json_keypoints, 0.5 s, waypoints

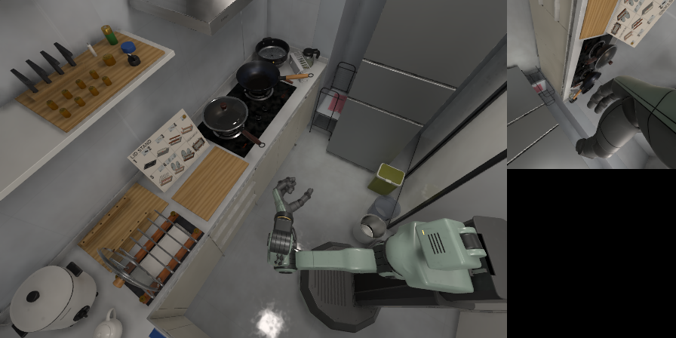R 445 -203 1255, -64 -76 -8, 72 -57 -40, 66, tips 19 13 149, 31 98 150, 8 99 150, -14 48 79. Base. Camera 543 217 2106, 10 -49 -87, -99 -14 -3
{"arm": {"points": [522.1, -110.9, 1264.1, 414.1, -178.2, 1272.0, 476.2, -226.9, 1237.8], "thumb": [19.0, 13.4, 148.6], "index": [30.6, 98.4, 149.9], "middle": [8.0, 98.7, 149.9], "ring": [-13.6, 48.2, 79.3]}, "base": [0.0, 0.0, 0.000]}

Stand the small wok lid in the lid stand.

{"arm": {"points": [523.4, -113.2, 1263.2, 415.5, -180.4, 1271.2, 477.3, -229.1, 1237.0], "thumb": [19.1, 13.5, 148.6], "index": [30.8, 98.1, 149.9], "middle": [8.0, 98.7, 149.8], "ring": [-13.7, 48.2, 79.4]}, "base": [96.2, -7.9, -0.172]}
